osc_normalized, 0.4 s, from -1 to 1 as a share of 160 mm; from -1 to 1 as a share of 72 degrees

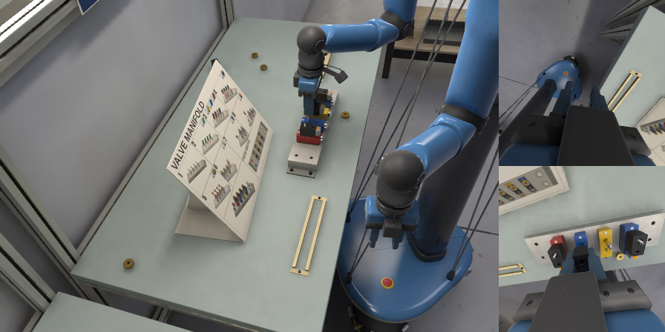R 335 -95 119, 0 0 -100, -42 -91 0, 26. L 285 393 140, 0 0 -100, 97 -26 0, 36. Base. Camera 564 875 953, -2 -68 -73, -99 12 -9

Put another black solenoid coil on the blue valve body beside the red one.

[-0.003, 0.003, -0.082, 0.002, -0.003, 0.000, 1.00, 0.000, 0.000, 0.000, 0.000, 0.000, 0.000, 0.24, 0.000, 0.000, 0.000]
